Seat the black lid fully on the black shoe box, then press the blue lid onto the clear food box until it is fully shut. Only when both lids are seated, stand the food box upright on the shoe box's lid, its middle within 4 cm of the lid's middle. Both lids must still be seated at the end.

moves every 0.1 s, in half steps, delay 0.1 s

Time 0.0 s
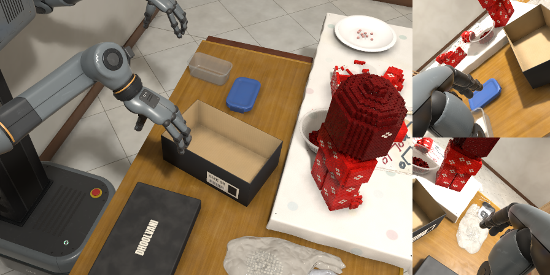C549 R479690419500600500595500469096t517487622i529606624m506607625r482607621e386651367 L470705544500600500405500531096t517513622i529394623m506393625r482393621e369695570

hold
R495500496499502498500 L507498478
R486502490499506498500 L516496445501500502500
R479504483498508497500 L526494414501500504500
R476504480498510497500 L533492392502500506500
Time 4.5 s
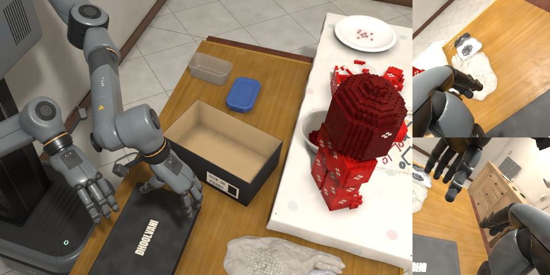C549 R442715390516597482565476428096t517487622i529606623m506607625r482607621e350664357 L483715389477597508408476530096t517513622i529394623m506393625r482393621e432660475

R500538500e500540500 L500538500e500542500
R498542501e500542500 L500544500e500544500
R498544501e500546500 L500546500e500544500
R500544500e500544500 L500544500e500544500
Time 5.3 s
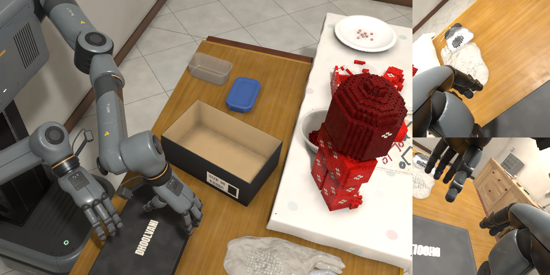C549 R442734390516597482565476428096t517487622i529606623m506607625r482607621e350683357 L483734389477597508408476530096t517513622i529394623m506393625r482393621e432679475

R500540500e500542500 L500540500e500542500
R500542500e502542499 L500542500e500542500
R501542502e502544499 L500542500e500544500
R500538500e502542499 L500538500e504542502
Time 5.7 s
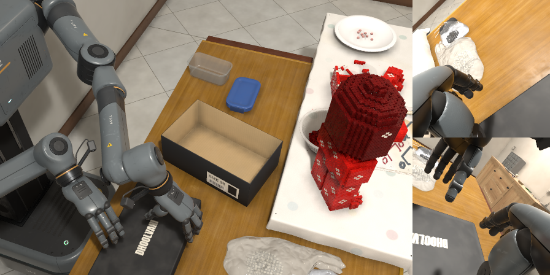C549 R442744390516597482565476428096t517487622i529606623m506607625r482607621e350693357 L483743389477597508408476530096t517513622i529394623m506393625r482393621e432689475

R500528500e500534500 L500530500e505538504
R498518501 L500518500e501522502
R498508501 Le498508501
hold
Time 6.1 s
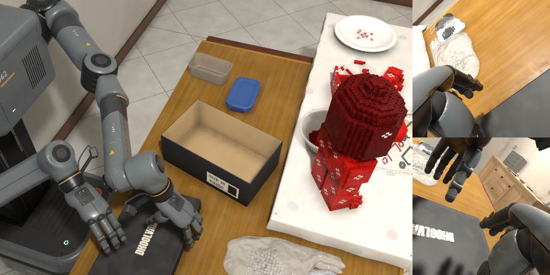C549 R442748390516597482565476428096t517487622i529606623m506607625r482607621e350698357 L483748388477597508408476530096t517513622i529394623m506393625r482393621e433694476

hold
hold
R503522501 L497522502
R506542501 L494540502e503512508
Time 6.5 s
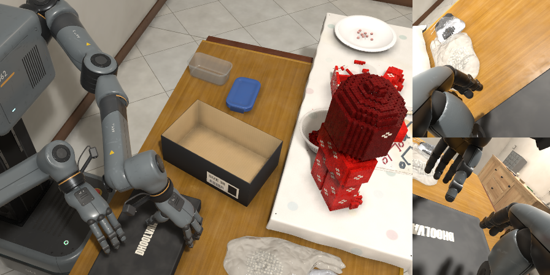C549 R442750390516597482565476428096t517487622i529606623m506607625r482607621e350699357 L483749389477597508408476530096t517513622i529394623m506393625r482393621e433695476

R507548500 L494548502e502512506
R507548500 L497546502e499508506
R506544501 L495542503e498510501
R504538499 L495536503e498508501
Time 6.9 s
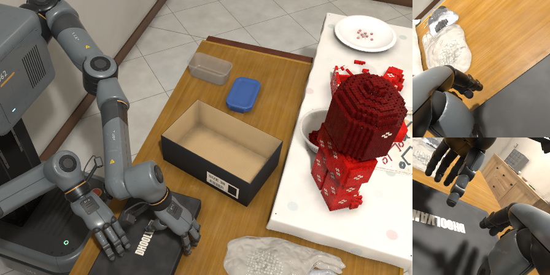C549 R444760390516597482565476428096t517487622i529606623m506607625r482607621e351705358 L482759389477597508408476530096t517513622i529394623m506393625r482393621e433697476

R509530499 L492528503e506506505
R512522496 L488520504e514504513
R515510497 L486512505e519502516
R515502497 L486506505e518496519
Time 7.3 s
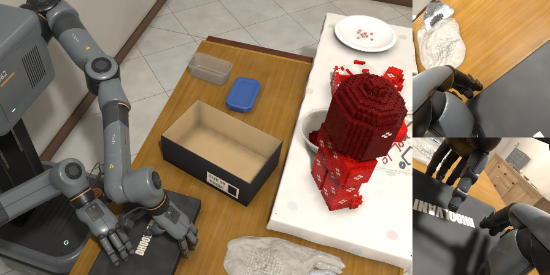C549 R446765389516597482565476428096t517487622i529606623m506607625r482607621e353708359 L479764390477597508408476530096t517513622i529394623m506393625r482393621e435698479

R509500499 L491502504
hold
hold
hold
Lt500495501m500506500r501506500
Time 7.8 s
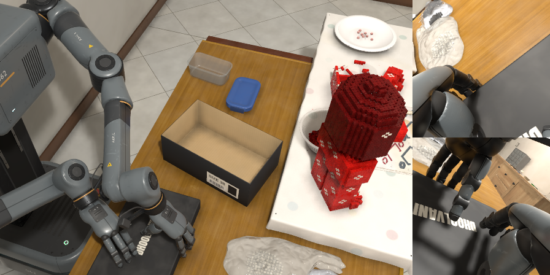C549 R448765389516597482565476428096t517487622i529606623m506607625r482607621e354708359 L478764390477597508408476530096t517513622i529393623m506393625r482393621e437697480

R502500499 Lt500489502m500511500r501511500
L498500501m500512500r501512500
Lt500493500m500499500r500499500
Lt500499500i500502500m500500501r500501500
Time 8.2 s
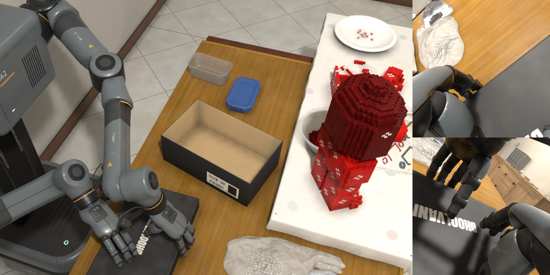C549 R448765389516597482565476428096t515485621i529606623m506607625r482607621e354708359 L478764390477597508408476530088t517502624i529394623m506400624r483401621e437697480

Rt502503501 Lt500496501i500504501m500501500r500502500
R500500500t502503501 Lt500491502i500506502m500505500r500502500
Rt502504501 Lt500489502i500506502m500505500r500503501
Lt500490500i500507502m500506500r500503501
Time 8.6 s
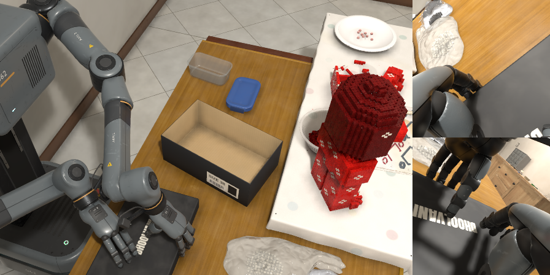C549 R448765389516597482565476428096t516486621i529606623m506607625r482607621e354708359 L478764390477597508408476530079t517495625i529399625m506400624r483401621e437697480

Rt503504502
Lt500495499r500501500e503492501
Rt503505502 Lt500495499i500506501m500506500r500501500
Lt500494499i500507501m500508500
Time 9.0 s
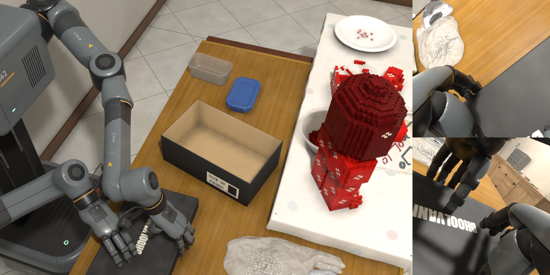C549 R447765389516597482565476428096t516485621i529606623m506607625r482607621e354708359 L478764390477597508408476530072t517490624i528401626m506402624r483402621e437696480

R503498498t503506502 L496500501e504488502
Lt500499500i500504500e504486499
R504500499t503507502 Lt500502500i500503500m500506500
R504486499 L494488499t500504500i500502500m500505500e507482503
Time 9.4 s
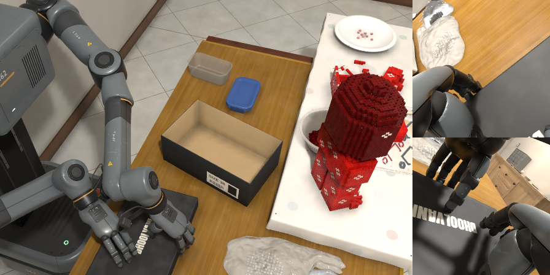C549 R447765389516597482565476428096t516485621i529606623m506607625r482607621e354708359 L478764391477597508408476530069t517489624i528402625m506403624r483403621e438695480

R503462498t504508503 L494466499t500505500i500501500e513462505
R504436499 L497440502t500505500i500501500e520450511
R505414504 L497418507500498500500t500504500i500501500m500504500r500499500
R511402509500496500500t504509503 L503404515499494503500t500503500
